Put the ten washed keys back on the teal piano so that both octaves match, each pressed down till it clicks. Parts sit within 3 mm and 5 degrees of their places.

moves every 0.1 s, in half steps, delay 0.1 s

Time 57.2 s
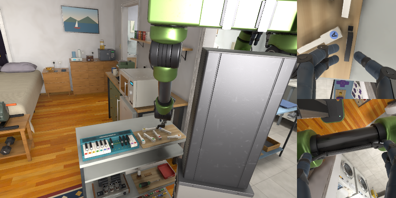C522 R631509458500600500516500599126t500425646i512574647m488574647e636534502 L543682566499600500460500592027t500522645i512478647m488479646e530607468

hold
hold
hold
L500506500
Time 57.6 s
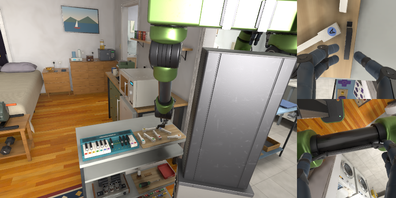C522 R631509457500600500516500599126t500425646i512574647m488574647e636534502 L544682566500600500461500592027t500522645i512478647m488479646e530606468

L500514502498500500500
L500522502
L498524500t500496500i500505499m500503500
L498522498t500497499i500503499m500501500
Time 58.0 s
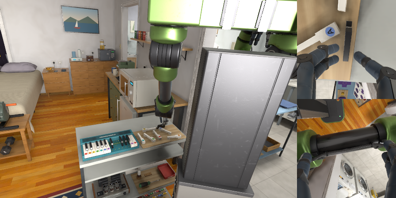C522 R631509458500600500516500599126t500425646i512574647m488574647e636534502 L544686567500600499461501592026t500522645i512479647m488479646e531605470

L500516498t500494498i500506498m500505499
L500508498t500499500i500501500m500501500
Lt500495499i500503499m500504499
Lt500501501i500500501m500501501
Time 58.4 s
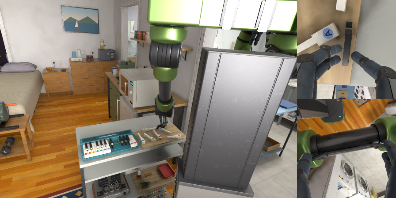C522 R631509457500600500516500599126t500425646i512574647m488574647e636534502 L544688567500600499461501592016t500516644i512483646m488483646e531605471

Lt500498500i500502500m500502500
Lt500499501i500501501m500501501
Lt500497501i500504501m500504501
Lt500497501
Lt500496500i500505500m500505500
Lt500495498i500504498m500504498
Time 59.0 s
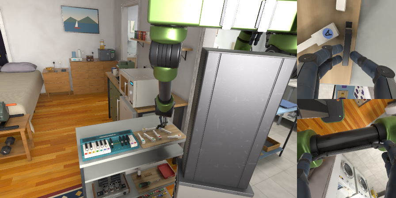C522 R631509457500600500516500599126t500425646i512574647m488574647e636534502 L544688567500600499461501592011t500514646i512486647m488486647e531605471

Lt500491496i500507497m500507497
Lt500488495i500509496m500509496
Lt500489495m500509496
Li500509496m500510496
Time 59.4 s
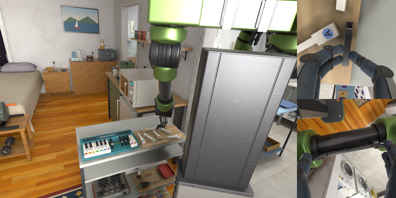C522 R631509457500600500516500599126t500425646i512574647m488574647e636534502 L544688567500600499461501592008t500512645i512488646m488487647e531605471

hold
Li500510496
hold
hold
L500486498
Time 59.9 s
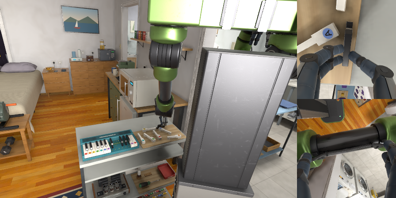C522 R631509457500600500516500599126t500425646i512574647m488574647e636534502 L544688567500600499461501592007t500512645i512488646m488488646e531605471

L500472498
L500450498
L498434496
L490428490500498500500
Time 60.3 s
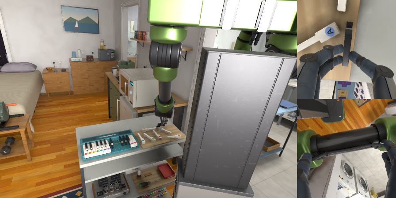C522 R631509458500600500516500599126t500425646i512574647m488574647e636534502 L544681567500600500461500592007t500512645i512488646m488488646e530606469

L478436482500492500500
L454456466500482500500
L432476451498472500500
L407490431498462500500
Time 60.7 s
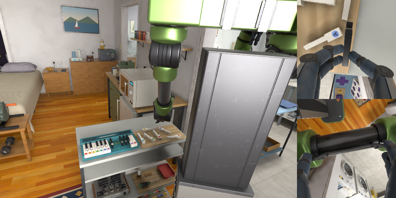C522 R631509457500600500516500599126t500425646i512574647m488574647e636534502 L537673563500600500453500588007t500512645i512488646m488488646e527609462

L389496419498452498500
L379500411498446498500
L375500409498442500500
L373500407498440500500
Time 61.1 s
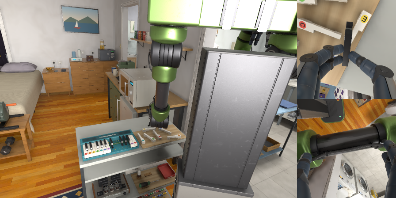C522 R631509457500600500516500599126t500425646i512574647m488574647e636534502 L515672547502600499426502567007t500512645i512488646m488488646e522614450

L373498407498438500500
L373500407498436500500
L375500407498434500500
L375500407498432500500
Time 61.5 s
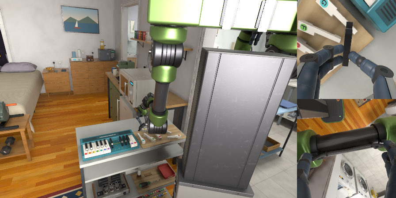C522 R631509457500600500516500599126t500425646i512574647m488574647e636534502 L495672533503600499408503539007t500512644i512488646m488488646e518616440

L373498407498432500500
L373500407498430500500
L373498409500430500500
L379500411500430500500
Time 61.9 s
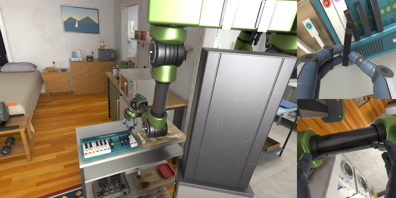C522 R631509457500600500516500599126t500425646i512574647m488574647e636534502 L473672518504600501400504499007t500512644i512488646m488488646e517616436

L387500415498434500500
L405502429498446500500
L426506445498458502500
L454510466498474502500
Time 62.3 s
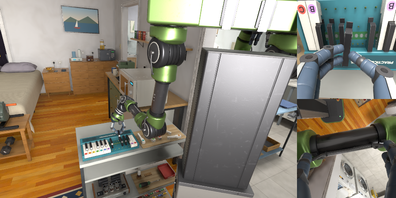C522 R631509457500600500516500599126t500425646i512574647m488574647e636534502 L456673505505600502406505465007t500512644i512488646m488488646e514616436

L476514482500486502500
L490514492
L498510496
hold
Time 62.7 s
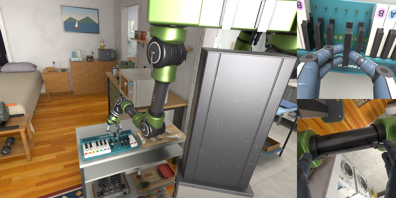C522 R631509458500600500516500599126t500425646i512574647m488574647e636534502 L453675503504600502409505459007t500512644i512488646m488488646e513616436

hold
hold
L502500498498498500500
L502502498498498498500
L502508498
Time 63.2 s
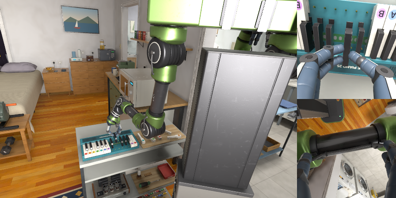C522 R631509457500600500516500599126t500425646i512574647m488574647e636534502 L453676503504600501409504459007t500512644i512488646m488488646e513616437

L502514498
L502520498
L502524498
L502524498
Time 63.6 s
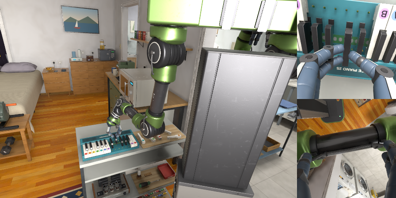C522 R631509458500600500516500599126t500425646i512574647m488574647e636534502 L453679503505600501409505459007t500512644i512488646m488488646e513616437

L502520498
L500514498
L500508498
hold
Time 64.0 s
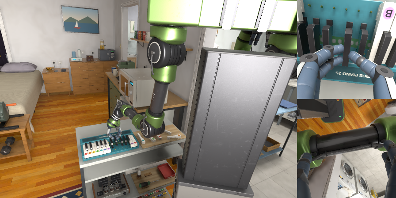C522 R631509458500600500516500599126t500425646i512574647m488574647e636534502 L453682503505600501409505459007t500512644i512488646m488488646e513616437

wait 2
Lt500492497i500507497m500507497
Lt500497499i500502499m500503499
Lt500501500i500499500m500499500
Lt500502500i500498500m500498500
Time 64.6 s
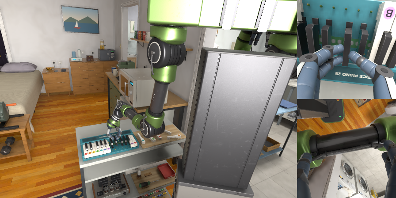C522 R631509457500600500516500599126t500425646i512574647m488574647e636534502 L453683503505600501409505459009t500513645i512487646m488487647e513616437

Lt500503500i500497500m500497500
hold
Lm500498500
Lt500502500
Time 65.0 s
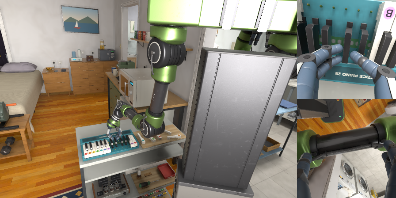C522 R631509458500600500516500599126t500425646i512574647m488574647e636534502 L453683503505600501409505459015t500515645i512484646m488484647e513616437

L502496498t500502500i500499500m500499500
hold
L502494496t500502501
L504494492498500502500
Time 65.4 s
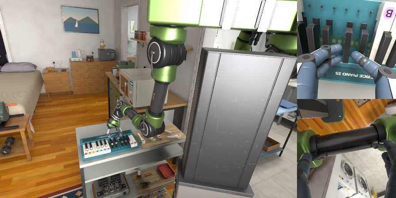C522 R631509458500600500516500599126t500425646i512574647m488574647e636534502 L453682503505600501409505459017t500517645i512483646m488483647e513616437

L506490488498500504500t500497500i500504500m500504500
L510490484498500506500t500495500i500505500m500505500
L510490484498502508500t500495500m500505500
L508496488t500496500i500504500m500504500
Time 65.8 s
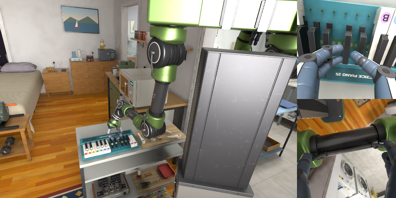C522 R631509458500600500516500599126t500425646i512574647m488574647e636534502 L454681501502600500409502459010t500514645i512487647m488487647e514616435

L504500492t500497499i500503499m500503499
Lt500498500i500502500m500502500
L500502498t500496499i500503499m500503499
Lt500500501i500501500m500501500
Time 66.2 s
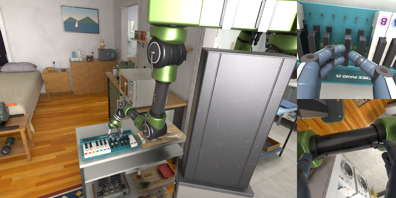C522 R631509458500600500516500599126t500425646i512574647m488574647e636534502 L454681500500600499409500459003t500510645i512490646m488491646e515616434

hold
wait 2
L500500498500498500500
L500504498
L500510498
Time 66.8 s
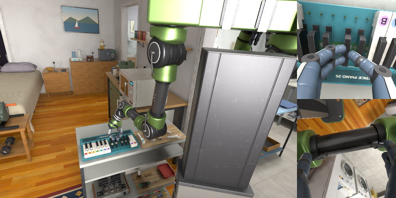C522 R631509457500600500516500599126t500425646i512574647m488574647e636534502 L454681500500600499409500459004t500511646i512490646m488491646e515616435

L502514498
L502516498
L502516496m500499501
Lt500500499i500499501
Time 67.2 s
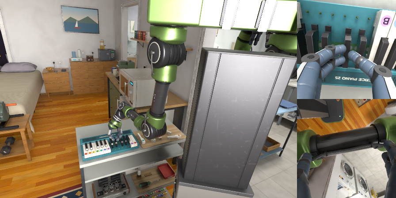C522 R631509457500600500516500599126t500425646i512574647m488574647e636534502 L454683501500600500409500459004t500512646i512491646m488491646e515616435

L500514496t500499499
Lm500498502
Li500498502m500497502
hold
Lm500496503
L500506496i500497502
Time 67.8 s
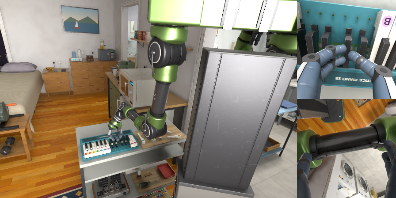C522 R632509457500600500516500599126t500425646i512574647m488574647e636535502 L454683501500600500409500459004t500512645i512491646m488491645e515616435

L500494496m500496503
L500488496
L500486498t500499500m500496502
L504484502500504500500t500508500i500492499m500491499
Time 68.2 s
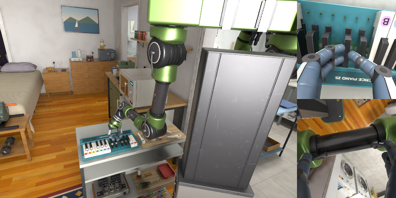C522 R631509458500600500516500599126t500425646i512574647m488574647e636534502 L454682501500600499409500459006t500511645i512489648m488488648e515616435

L514484508500512500500t500517501i500485499m500485499
L530486522500526500500
L548490540500544500500t500510500m500491499
L565496561500564500500
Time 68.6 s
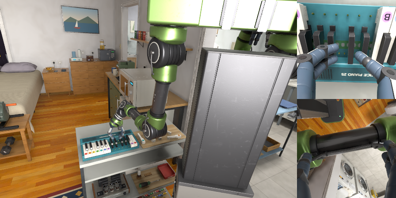C522 R631509457500600500516500599126t500425646i512574647m488574647e636534502 L458680504500600499404500471035t500527646i512475647m488474647e516616434

L583498579502580500500
L595498591502592500500
L603498595502596500500
L605498597502598500500
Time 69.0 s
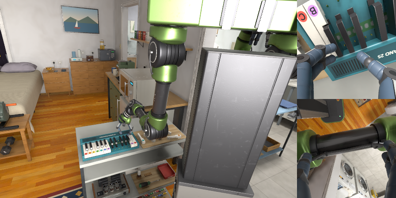C522 R631509458500600500516500599126t500425646i512574647m488574647e636534502 L474680519500600499402500522037t500527645i512474647m488473646e517616433

L605498597502596498500
L603498597502596498500
L603498599502594498500
L597500591502586498500
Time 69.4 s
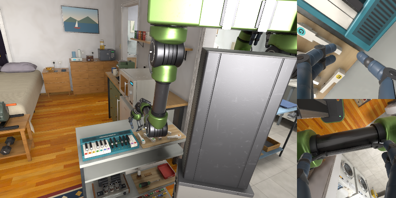C522 R631509457500600500516500599126t500425646i512574647m488574647e636534502 L492680536499600499430500571037t500528645i512474647m488473646e518616438

L587504583502574498500
L569512563502558498500
L548520544502542498500
L528522526502524498500
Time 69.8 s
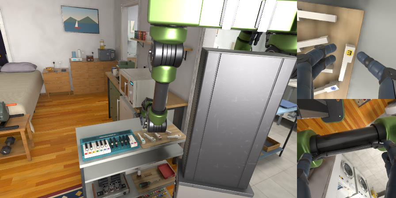C522 R631509458500600500516500599126t500425646i512574647m488574647e636534502 L505682548499600499462501592037t500528645i512474647m488473646e518615446

L514520512502512498500
L504512502
hold
hold
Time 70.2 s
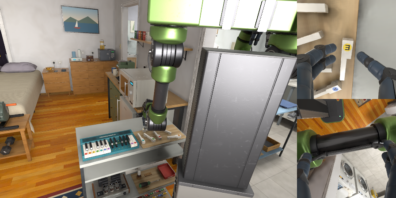C522 R631509457500600500516500599126t500425646i512574647m488574647e636534502 L507685549500600500467500594037t500528645i512474647m488473646e518614448

hold
L502506500
L502514500
L502522502
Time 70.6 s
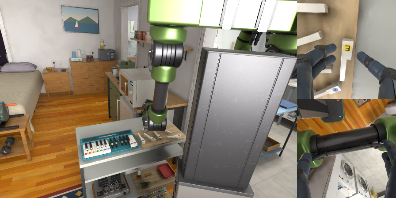C522 R631509457500600500516500599126t500425646i512574647m488574647e636534502 L507686550500600500467500594037t500528645i512474647m488473646e518614448

L502526500t500496500i500504500m500504500
L502522500t500497499i500503499m500502500
L500516498t500493498i500506498m500505499
L500508498t500499500i500502500m500501500
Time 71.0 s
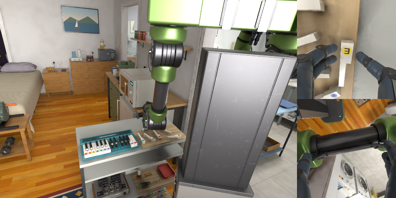C522 R631509458500600500516500599126t500425646i512574647m488574647e636534502 L507690550500600500466500594031t500524645i512477646m488476646e518614449

Lt500495499i500504499m500504499
Lt500501501i500499501m500501501
Lt500498500i500502500m500502500
Lt500499501i500502501
Lt500497501i500504500m500505500
Lt500497500i500505500
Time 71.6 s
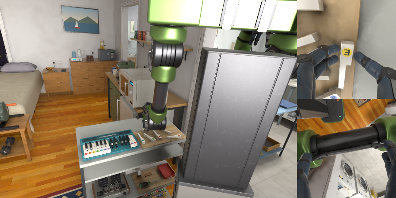C522 R631509457500600500516500599126t500425646i512574647m488574647e636534502 L507691550500600500466500594025t500521645i512480647m488479646e518614449

Lt500496500
Lt500497499i500502499m500501499
Lt500493497i500505498m500504498
Lt500488495i500508497m500508497
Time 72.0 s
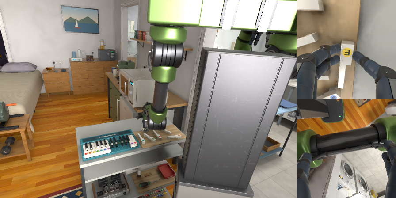C522 R631509457500600500516500599126t500425646i512574647m488574647e636534502 L507691550500600500466500594020t500519645i512482647m488482646e518614449

Li500509496
Li500510496m500509497
Li500510497
hold
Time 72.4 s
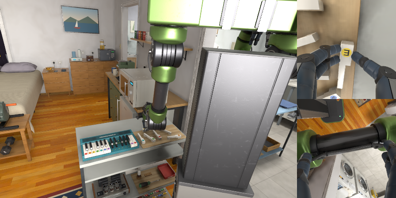C522 R631509457500600500516500599126t500425646i512574647m488574647e636534502 L507691550500600500466500594018t500517644i512483646m488482646e518614449

hold
L500486498
L500472498
L500450498
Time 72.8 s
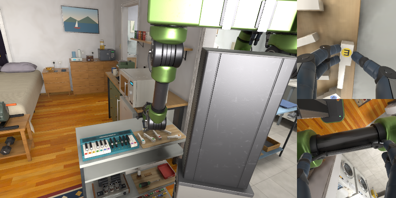C522 R631509458500600500516500599126t500425646i512574647m488574647e636534502 L507690550500600500466500594018t500517644i512483646m488482646e518614449

L500434496
L494430490500494500500
L486436478500486500500
L472458458500472500500
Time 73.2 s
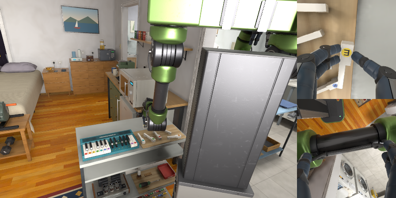C522 R631509457500600500516500599126t500425646i512574647m488574647e636534502 L506679549500600500465500594018t500517644i512483646m488482646e518615446

L457476438500460500500
L441492413498442498500
L429496399498430498500
L421498389498422498500
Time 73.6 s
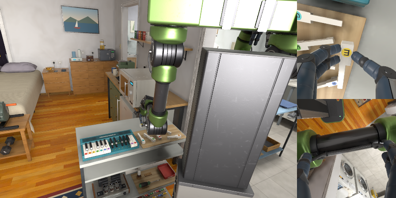C522 R631509457500600500516500599126t500425646i512574647m488574647e636534502 L497675536501600500437501578018t500517644i512483646m488482646e518616436

L419500385498416498500
L417500383498414500500
L419500383498410500500
L419500383498408500500
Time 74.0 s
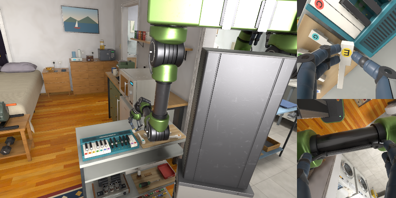C522 R631509457500600500516500599126t500425646i512574647m488574647e636534502 L484675519503600500410502544018t500517644i512483646m488482646e520617426

L419500385498406498500
L421500387498408498500
L427498395498414500500
L439502411498426500500
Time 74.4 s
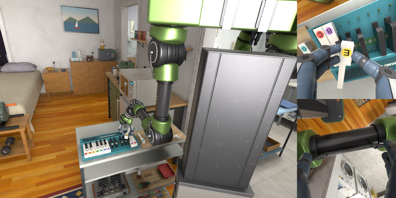C522 R631509457500600500516500599126t500425646i512574647m488574647e636534502 L469675498504600502401504484018t500517644i512483646m488482646e522617422

L453506432500442500500
L470512456500464500500
L484516476498480500500
L494514490
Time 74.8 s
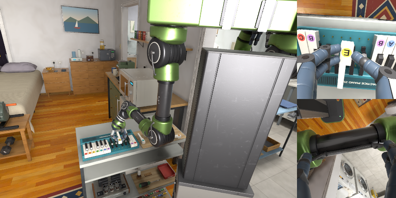C522 R631509457500600500516500599126t500425646i512574647m488574647e636534502 L462676489504600503409505459018t500517644i512483646m488482646e523617422

L498510496
hold
L502502498500500502500
hold
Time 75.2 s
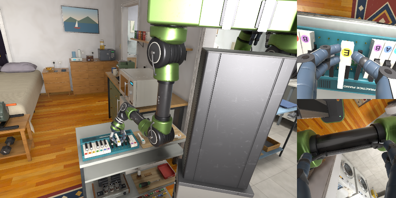C522 R631509458500600500516500599126t500425646i512574647m488574647e636534502 L462678489503600502410504457018t500517644i512483646m488482646e522617422

hold
hold
L500500498500500498500t500491497i500511496
L502502498500500496500
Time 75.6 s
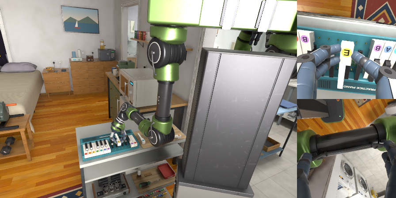C522 R631509457500600500516500599126t500425646i512574647m488574647e636534502 L462678489503600502410504457018t500517644i512483646m488482646e523617422

L500506498
L500514498
L500524498
L502534496
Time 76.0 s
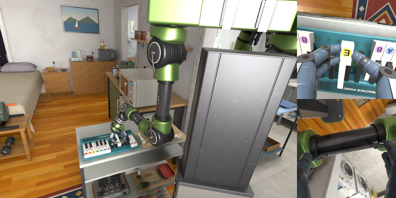C522 R631509458500600500516500599126t500425646i512574647m488574647e636534502 L462681489505600502410505457018t500517644i512483646m488482646e522617423

L502536496
L500532498
L500520500
L500510498
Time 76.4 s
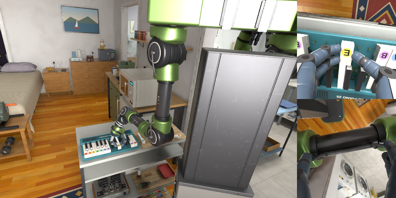C522 R631509457500600500516500599126t500425646i512574647m488574647e636534502 L462687489505600502410505457018t500517644i512483646m488482646e522617423

hold
L500500498
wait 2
Lt500495499i500505498m500504499
Lt500499500i500501500m500501500
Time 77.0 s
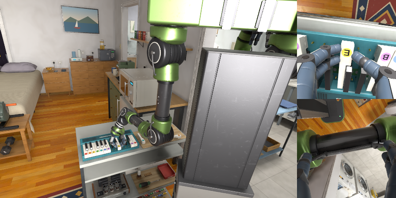C522 R631509457500600500516500599126t500425646i512574647m488574647e636534502 L462687489504600502410505457018t500517644i512483646m488482646e522617423

Lt500501500i500498500m500498500
Lt500502500i500497500m500497500
Lt500502500
hold
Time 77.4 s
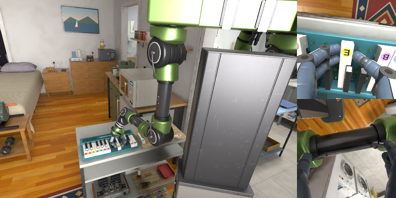C522 R631509458500600500516500599126t500425646i512574647m488574647e636534502 L462687489504600502410505457023t500520645i512481646m488480646e522617423

Lt500502500i500498500
Lt500502500m500499500
L500492498496502500500t500502500i500498500
L500482502492504500500t500502500
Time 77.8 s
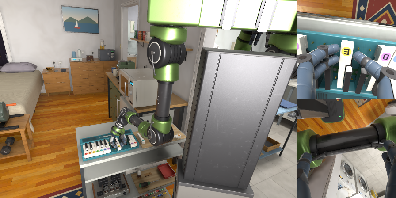C522 R631509457500600500516500599126t500425646i512574647m488574647e636534502 L462687489504600501410504458027t500522645i512478646m488479646e522617423

L500474504486504500500t500496500i500504500m500504500
L500476506484504500500
L500484504486502500500
L500494500t500496500i500504500m500504500
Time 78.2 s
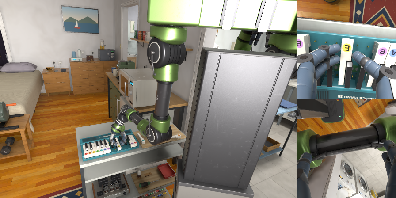C522 R631509458500600500516500599126t500425646i512574647m488574647e636534502 L462683489504600493409501459020t500519645i512482646m488482646e520617427

L500500498t500496500i500504500m500504500
Lt500496500i500504500
Lt500496500i500504500m500504500
L502500498t500496500i500504500m500504500
